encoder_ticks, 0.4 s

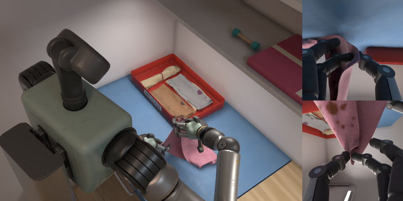R joints 18 45 -27 115 -54 -5 -42, 501 -64 222, 30 81 -50, -94 35 1, 0, tips 0 -13 146, 23 38 147, 0 5 142, -23 38 147. L joints 2 23 -70 112 51 -49 -84, 436 2 60, 73 -20 -65, 28 96 1, 0, tips 0 10 145, 23 -30 147, 0 -5 140, -23 -30 147. Torso joints 840. Base. Camera -284 -606 1349, 50 47 -73, 69 -73 1
2256,2559,1738,3358,1429,1994,1573,0,0,-13,146,23,38,147,0,5,142,-23,38,147,2075,2305,1254,3320,2627,1492,1091,0,0,10,145,23,-30,147,0,-5,140,-23,-30,147,840,0,0,2048

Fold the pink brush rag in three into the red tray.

2257,2567,1743,3374,1430,1986,1574,0,0,-8,144,23,38,147,0,-2,138,-23,38,147,2084,2328,1255,3347,2604,1478,1078,0,0,8,144,23,-31,147,0,2,136,-23,-29,147,840,0,0,2048
